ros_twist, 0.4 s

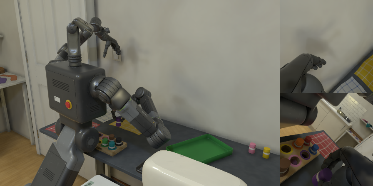R 243 -32 120, -11 21 -97, -44 87 24, 25, tips 15 25 124, 23 63 125, 6 66 125, -10 43 56, -22 42 51. L 419 202 444, 0 0 -100, -99 10 0, 96, tips 15 12 123, 21 -106 124, 4 -106 125, -13 -107 122, -28 -104 102. Base. Camera -760 -1121 831, 69 63 -35, 67 -74 0

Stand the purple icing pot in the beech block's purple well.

right_twist: {linear: {x: -0.152, y: 0.130, z: -0.006}, angular: {x: 0.00, y: 0.01, z: 0.63}}
right_gripper: {position: 0.010}
right_thumb: {thumb_x: 0.000, thumb_y: 0.000, thumb_z: 0.000}
right_index: {index_x: 0.000, index_y: 0.000, index_z: 0.000}
right_middle: {middle_x: 0.000, middle_y: 0.000, middle_z: 0.000}
right_ring: {ring_x: 0.000, ring_y: 0.000, ring_z: 0.000}
right_little: {little_x: 0.000, little_y: 0.000, little_z: 0.000}
left_twist: {linear: {x: 0.001, y: 0.002, z: 0.000}, angular: {x: 0.00, y: 0.00, z: 0.00}}
left_gripper: {position: 0.096}
left_thumb: {thumb_x: 0.000, thumb_y: 0.000, thumb_z: 0.000}
left_index: {index_x: 0.000, index_y: 0.000, index_z: 0.000}
left_middle: {middle_x: 0.000, middle_y: 0.000, middle_z: 0.000}
left_ring: {ring_x: 0.000, ring_y: 0.000, ring_z: 0.000}
left_little: {little_x: 0.000, little_y: 0.000, little_z: 0.000}
cmd_vel: {linear: {x: 0.000, y: 0.000}, angular: {z: 0.000}}
